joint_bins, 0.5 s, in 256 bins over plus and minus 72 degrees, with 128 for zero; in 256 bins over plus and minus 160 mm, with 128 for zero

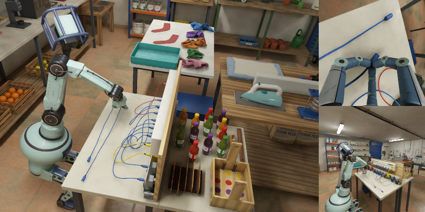R joints -10 -6 116 38 58 -44, 373 201 44, -3 56 -83, 85 46 28, 5, tips 0 -11 132, 9 6 130, -9 6 132. Torso joints 30. Base. Camera 792 -1214 1165, -9 79 -60, 98 17 8

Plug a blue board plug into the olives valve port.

128 127 127 127 129 129 0 128 131 126 124 125 125 133 126 124 128 128 128 128
